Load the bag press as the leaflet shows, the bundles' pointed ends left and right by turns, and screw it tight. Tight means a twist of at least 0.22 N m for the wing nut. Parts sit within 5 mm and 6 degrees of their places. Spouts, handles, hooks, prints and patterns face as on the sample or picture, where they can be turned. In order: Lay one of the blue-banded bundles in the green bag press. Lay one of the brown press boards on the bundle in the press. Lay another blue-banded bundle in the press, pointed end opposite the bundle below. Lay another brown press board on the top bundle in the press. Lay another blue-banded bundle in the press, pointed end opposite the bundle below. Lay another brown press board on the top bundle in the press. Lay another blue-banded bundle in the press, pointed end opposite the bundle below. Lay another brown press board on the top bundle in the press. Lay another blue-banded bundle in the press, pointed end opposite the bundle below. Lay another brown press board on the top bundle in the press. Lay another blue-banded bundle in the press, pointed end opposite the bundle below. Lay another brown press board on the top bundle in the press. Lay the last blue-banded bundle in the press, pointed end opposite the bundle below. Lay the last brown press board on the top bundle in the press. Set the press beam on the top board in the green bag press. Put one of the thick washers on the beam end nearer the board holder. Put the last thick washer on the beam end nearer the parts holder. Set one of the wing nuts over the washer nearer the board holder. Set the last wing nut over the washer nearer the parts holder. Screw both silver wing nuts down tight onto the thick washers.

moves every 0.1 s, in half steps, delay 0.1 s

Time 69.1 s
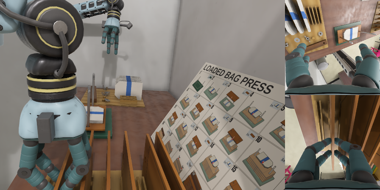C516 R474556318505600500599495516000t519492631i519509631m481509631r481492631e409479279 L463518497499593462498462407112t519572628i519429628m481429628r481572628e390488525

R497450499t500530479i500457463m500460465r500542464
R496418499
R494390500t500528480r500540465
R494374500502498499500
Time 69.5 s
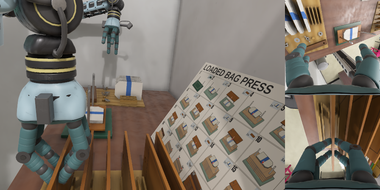C516 R474546318505600501599495516000t519494630i519508631m481508630r481493630e406478278 L463518497499593462498462407112t519572628i519429628m481429628r481572628e390488525

R494368506508490493500
R496372514515482489500
R499392530520474483500 L498498494
R502420547525468480500 L500498485
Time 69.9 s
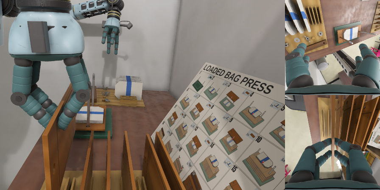C516 R473525320510599507597489523000t519494630i519508631m481508630r481493630e402477276 L463518497499593462498462407112t519572628i519429628m481429628r481572628e390488525

R507452569526466477500 L502498460
R511476582528466477500 L504498434e521500493
R512492593528466475500 L507498408
R515498594528466475500 L508498393
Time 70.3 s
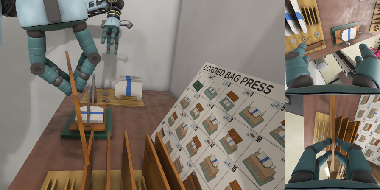C516 R476519332520595524588472538000t519494630i519508631m481508630r481493630e402476276 L464517488499593463498463407112t519572628i519429628m481429628r481572628e393488524

R513500596530466474500 L510498384
R513500596530466476500 L510496384
R513502596530466476500 L510496384
R513502596530464474500e527494513 L509496382
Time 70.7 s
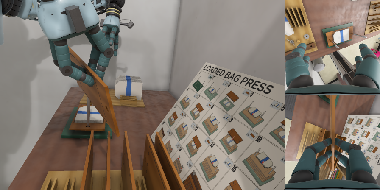C516 R478519348525587543575455548000t519494630i519508631m481508630r481493630e404476277 L466517470499593463498463407112t519572628i519429628m481429628r481572628e401490521

R515502596530464474500 L509498382
R515500596530466474500 L507496382
R515500596530466474500 L509496382
R515502596530466474500 L509496382e567502448
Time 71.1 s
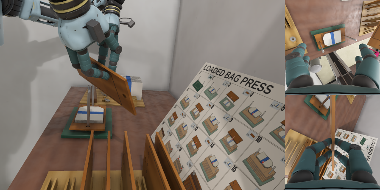C516 R481519364527575560558437552000t519494630i519508631m481508630r481493630e410475279 L468517451499593463498463407112t519572628i519429628m481429628r481572628e411492514

R516502598530466474500 L509496382
R516504598530466476500 L508496384
R516508598530466476500 L508498393
R516514598530466474500 L506498406
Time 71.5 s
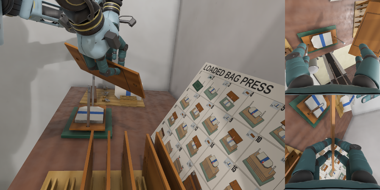C516 R484520380522561576538423551000t519494630i519508631m481508630r481493630e418477284 L470516432499593463498463407112t519572628i519429628m481429628r481572628e422492505

R516520600530466474500 L504498432
R516524598530466474500e563560554 L501500458
R515526594530466474500t500527482i500458463m500460465e558570557 L499514475
R514526586530468476500e548582559 L497530484
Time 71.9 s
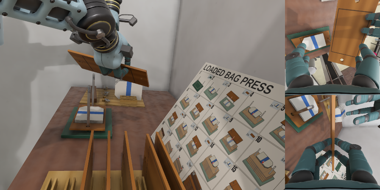C516 R487523396513546588517411543000t519494630i519508631m481508630r481493630e428485292 L471517422499593463498463407112t519572628i519429628m481429628r481572628e426492499

R511522568526470477500e534590554 L496550480
R507516548523474480500e521584546 L497560476
R502510527517482486500e510564532 L497558476
Re504540520 L496544480
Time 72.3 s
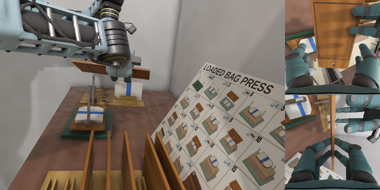C516 R489526405503533594500406533000t519494630i519508631m481508630r481493630e433498299 L471526419499593463498463407112t519572628i519429628m481429628r481572628e427496497

L496526489
hold
hold
hold
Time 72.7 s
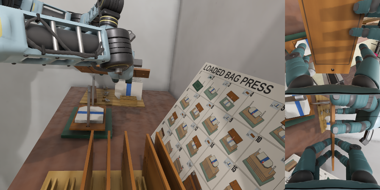C516 R488526406502531595499405531000t519494630i519508631m481508630r481493630e433500300 L471529417499593463498463407112t519572628i519429628m481429628r481572628e427498497

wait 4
L499498503
hold
hold
hold
L496498501t500496503i500505503m500504503r500493503
Lt500490503i500511503m500510503r500487503
L496498501499498498500t500489503m500511503r500487503
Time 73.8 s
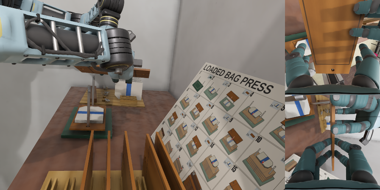C516 R489526406502531595499405531000t519494630i519508631m481508630r481493630e433500300 L471529418499593463498463407112t519570629i519430629m481430629r481569629e426498497

Lt500489501i500510501m500511501r500493501
Lt500497500i500504500r500500501
Rm500460464 Lt500495502i500509503m500508503r500491503
Lt500489504i500517505m500516505r500481504
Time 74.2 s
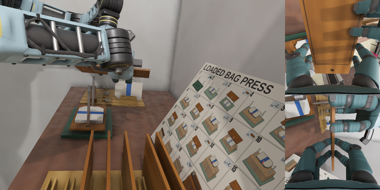C516 R489526406503531595499405531000t519494630i519508631m481508630r481493630e433500300 L471529418500593462498462407109t519563630i519438630m481438630r481563631e426498497

Lt500483504i500524505m500523505r500473504
R498500501t500515492i500475485m500476485r500524486
Rt500501500i500501500m500500501r500500501 Lm500524504r500476503
R497500499t500498500i500502500m500502500r500498500 Li500524504
R497500499t500496500i500504500m500504500r500496500
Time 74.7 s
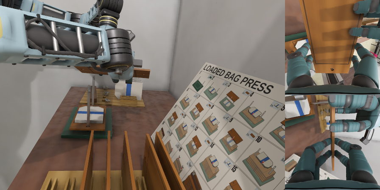C516 R489526406503531595499405531003t519492631i519510631m481510631r481491631e433500300 L471529418500593462499462407107t519561631i519438631m481438631r481561631e426498498

Rt500490499i500510499m500510499r500489499
Rt500475500i500524499m500524499r500475499
R497498497t500478501i500521500m500521500
R496494489i500515500m500515500r500484500
